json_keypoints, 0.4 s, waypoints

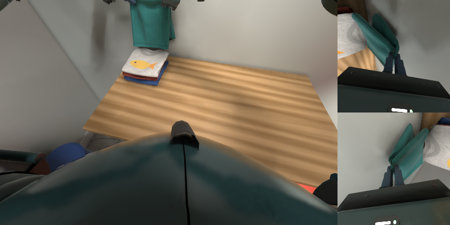R 688 73 1020, 70 37 -61, -69 12 -72, 7. L 706 198 1020, 55 -56 -62, 69 -12 72, 7. Base. Head 5 56. Camera 100 6 1172, 56 5 -83, 9 -100 0
{"right": {"points": [604.2, 29.0, 1093.2, 697.5, 71.4, 1029.3, 678.7, 74.6, 1009.8]}, "left": {"points": [640.3, 265.3, 1094.0, 715.7, 196.5, 1029.4, 697.1, 199.6, 1010.1]}, "base": [0.0, 0.0, 0.000], "head": [0.087, 0.978]}

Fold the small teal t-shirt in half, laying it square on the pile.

{"right": {"points": [602.6, 28.6, 1091.9, 694.5, 71.7, 1026.6, 676.5, 74.6, 1008.3]}, "left": {"points": [637.5, 265.5, 1091.2, 712.5, 196.8, 1026.3, 695.0, 199.8, 1007.9]}, "base": [-0.1, 0.3, 0.000], "head": [0.086, 0.976]}
